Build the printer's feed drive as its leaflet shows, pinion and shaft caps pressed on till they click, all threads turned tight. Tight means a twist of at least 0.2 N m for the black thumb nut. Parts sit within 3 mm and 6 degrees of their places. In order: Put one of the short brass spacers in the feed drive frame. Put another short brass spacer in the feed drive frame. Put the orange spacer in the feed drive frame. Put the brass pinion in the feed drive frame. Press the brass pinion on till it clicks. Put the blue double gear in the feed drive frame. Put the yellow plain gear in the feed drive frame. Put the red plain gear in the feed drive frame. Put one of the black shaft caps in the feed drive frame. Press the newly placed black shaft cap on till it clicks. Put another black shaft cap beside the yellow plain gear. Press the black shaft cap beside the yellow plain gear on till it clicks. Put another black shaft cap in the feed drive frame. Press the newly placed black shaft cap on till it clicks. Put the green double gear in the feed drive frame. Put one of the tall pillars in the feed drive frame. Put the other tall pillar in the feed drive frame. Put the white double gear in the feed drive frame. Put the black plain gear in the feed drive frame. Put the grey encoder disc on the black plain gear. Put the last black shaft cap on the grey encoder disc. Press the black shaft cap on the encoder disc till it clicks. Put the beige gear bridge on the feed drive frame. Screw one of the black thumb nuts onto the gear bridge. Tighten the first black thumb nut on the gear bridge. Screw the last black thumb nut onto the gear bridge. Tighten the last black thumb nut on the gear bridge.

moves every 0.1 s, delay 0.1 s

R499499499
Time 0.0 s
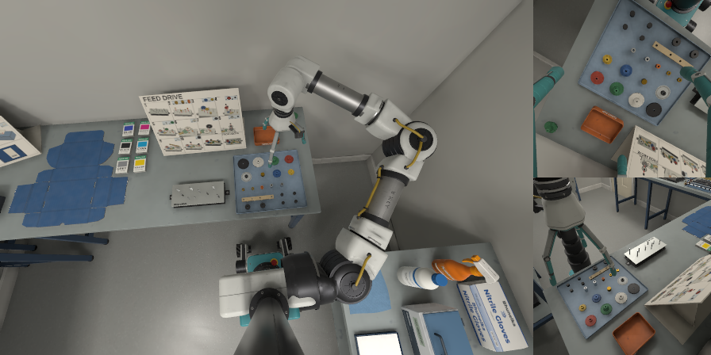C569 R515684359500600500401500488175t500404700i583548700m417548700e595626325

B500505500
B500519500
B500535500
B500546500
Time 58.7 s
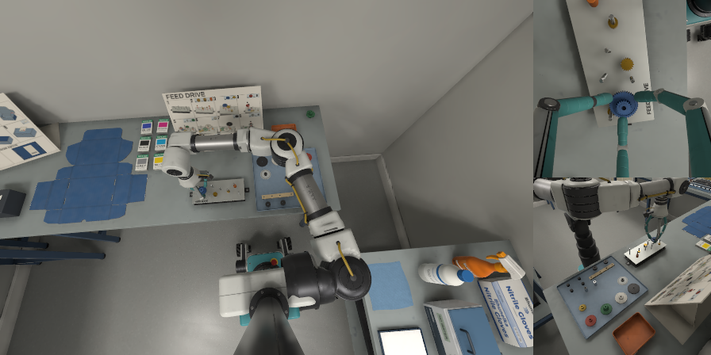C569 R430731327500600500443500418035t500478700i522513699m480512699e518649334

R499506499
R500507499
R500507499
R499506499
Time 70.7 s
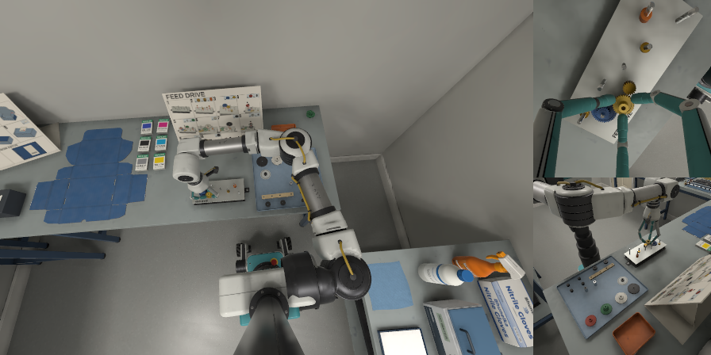C569 R437734323500600500510500400025t500482699i518511699m484510699e525652337

R499506499
R499506499
R499506499
R499506499
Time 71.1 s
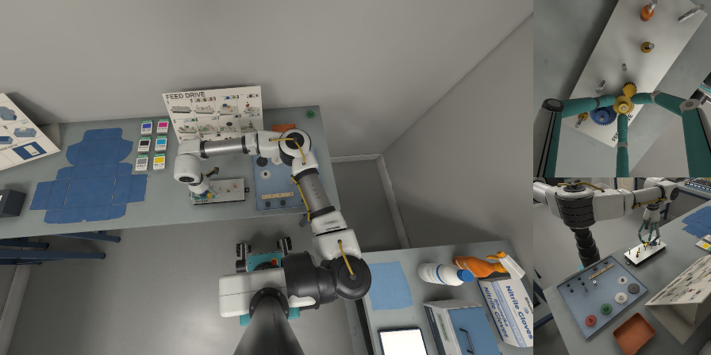C569 R437736323500600500510500400025t500483699i518511699m484510699e525653337

R499506499
hold
R499499499
hold
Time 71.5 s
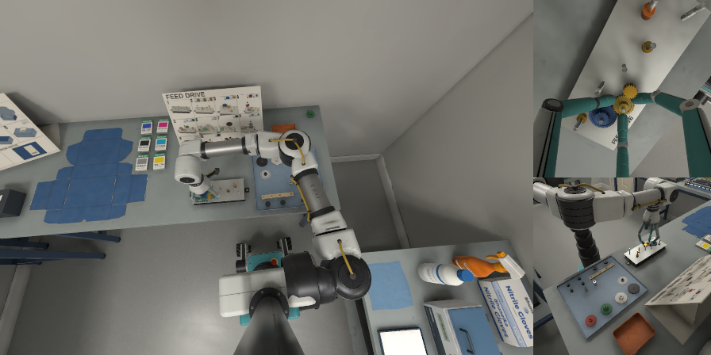C569 R437737323500600500510500400025t500483699i518511699m484510699e524654337

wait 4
Rt500504499i493497498m506497498
R499498498t500501500i498499500m502499500
R499497498t500499500i501500500m499500500
R499495499t500499500i501501500m499501500
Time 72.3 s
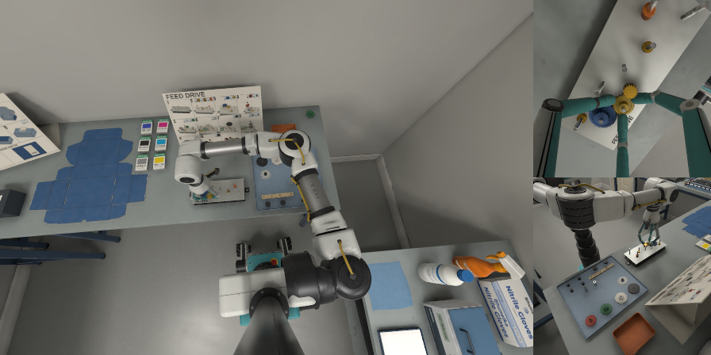C569 R437737323500600500510500400026t500482700i519511699m484510699e525654337

R500488499t500498500i501501500m498501500
R500479499t500498500i502501500m498501500
R504467501t500494500i504502500m496502500
R511459504t500494500i503502500m496502500
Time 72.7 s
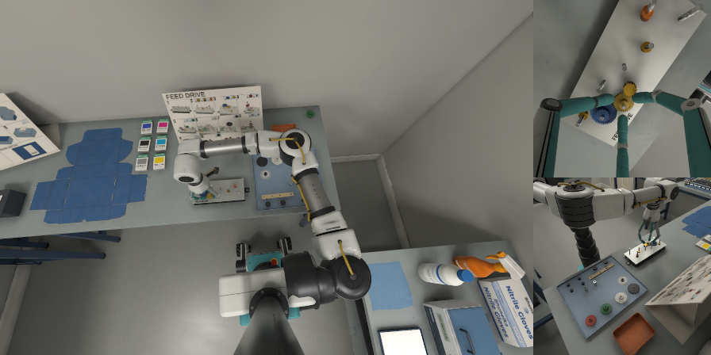C569 R437733323500600500510500400031t500479700i521512699m481512699e525651337

R529463512i501500500m497501500
R546474520500499499500
R560486526
R565493528500498500500
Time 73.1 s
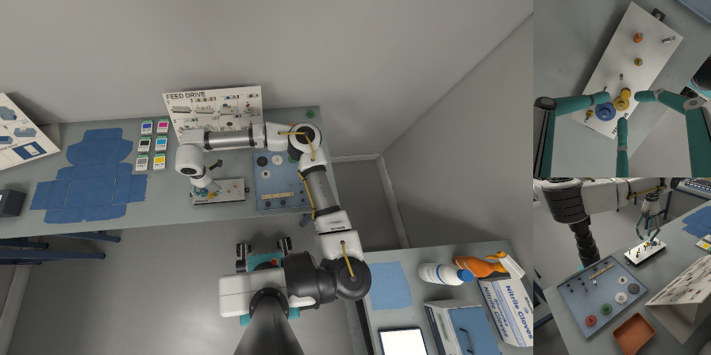C569 R448722328500600500510500401039t500474700i523513699m478513700e539645340

R567497529500498500500
R567498529500498500500
R567499529500498499500
R566499529500498499500
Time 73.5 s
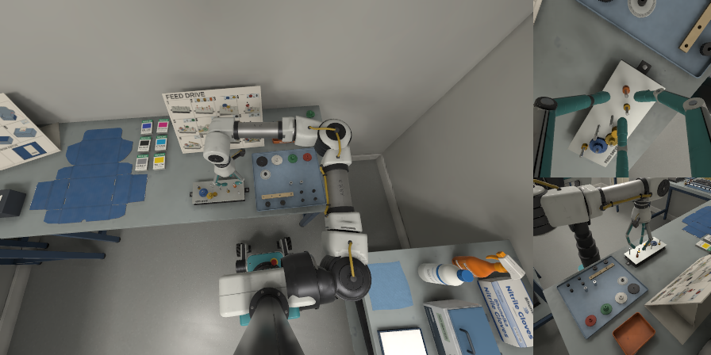C569 R469721338499600500512501401039t500474700i523513699m478513700e561645340

R566499528500498499500
R566499528500498499500
R566499529500498499500
R566499529500498499500
